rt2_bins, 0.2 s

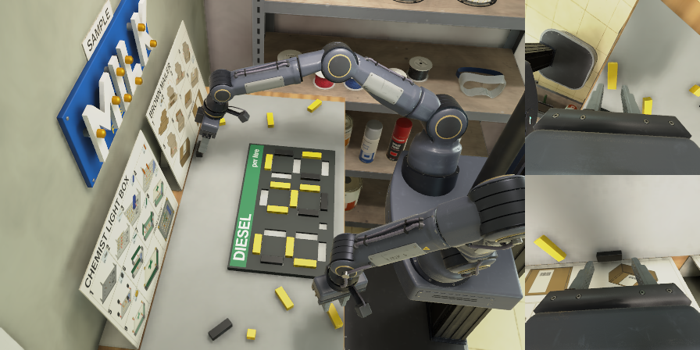R 735 -173 948, 29 1 -96, -3 100 0, 69. L 334 310 945, 0 0 -100, 91 42 0, 32. Base. Camera 452 813 2008, 7 -63 -77, -99 -11 1

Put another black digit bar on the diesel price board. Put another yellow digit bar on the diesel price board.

0 137 123 119 127 123 128 94 125 133 121 128 128 136 181 128 128 128
